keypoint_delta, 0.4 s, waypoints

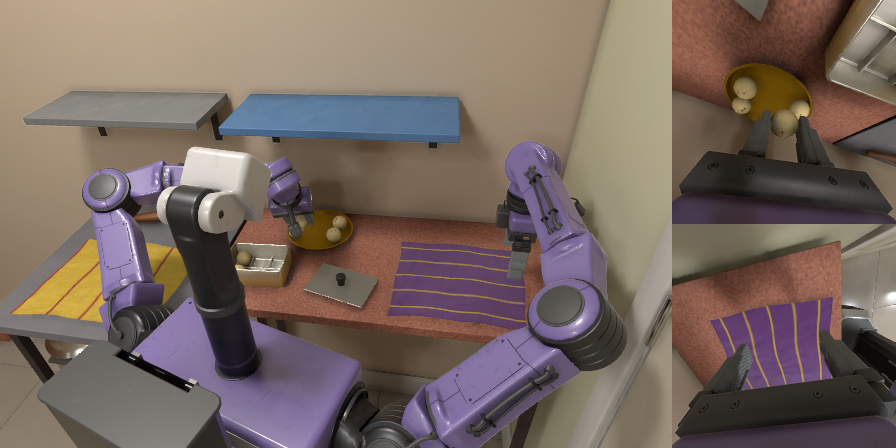R 325 627 721, 0 100 -1, -23 -1 -97, 94. L -125 653 923, 11 86 49, -99 10 3, 36. Base. Camera 1536, -4 59 81, 100 6 0

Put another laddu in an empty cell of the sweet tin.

R500500500500500500500500500 L448479442488526421479535415 B500500500
